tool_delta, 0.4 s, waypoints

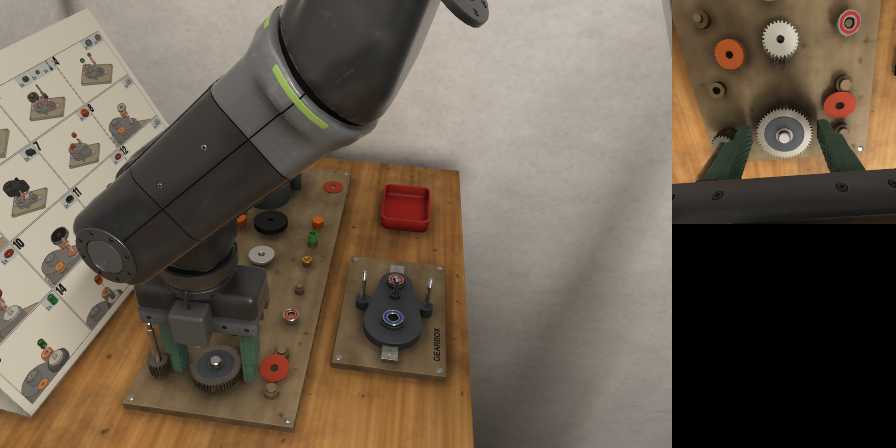R -112 472 374, 0 100 0, 99 0 -15, 63. Camera 498, 2 61 79, 100 -2 0

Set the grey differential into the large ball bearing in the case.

R500500501500500499478
